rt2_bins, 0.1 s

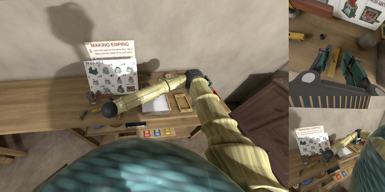R 481 262 59, 53 16 -83, 28 -96 -1, 40. Camera 126 11 675, 63 10 -77, 15 -99 0

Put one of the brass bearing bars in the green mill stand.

0 128 128 125 128 128 128 164
